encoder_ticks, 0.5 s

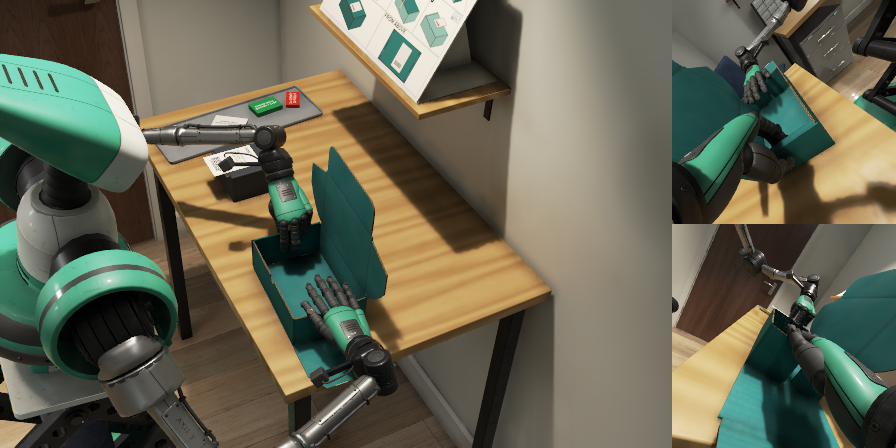R joints 23 39 -23 92 111 -70 -75, 444 -110 11, -3 56 -83, 11 82 56, 27, tips 51 105 74, 26 141 100, 4 154 102, -17 145 97, -39 125 83. L joints 54 46 -49 99 94 -75 -56, 466 116 55, 1 -5 -100, 7 100 -5, 4, tips 16 -37 124, 24 -55 124, 6 -56 122, -10 -44 56, -22 -42 51. Torso joints 226. Base. Camera -45 -1075 1255, 35 66 -66, 89 -45 2
2315,2497,1783,3100,3311,1252,1190,27,51,105,74,26,141,100,4,154,102,-17,145,97,-39,125,83,2664,2577,1487,3179,3121,1192,1414,4,16,-37,124,24,-55,124,6,-56,122,-10,-44,56,-22,-42,51,226,0,0,2048

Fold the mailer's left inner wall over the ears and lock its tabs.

2318,2491,1774,3083,3305,1248,1190,28,51,104,76,27,143,97,5,153,102,-17,145,97,-40,122,87,2613,2586,1537,3148,3215,1219,1331,1,20,-68,108,22,-45,119,5,-45,117,-10,-44,56,-22,-42,51,225,0,0,2048
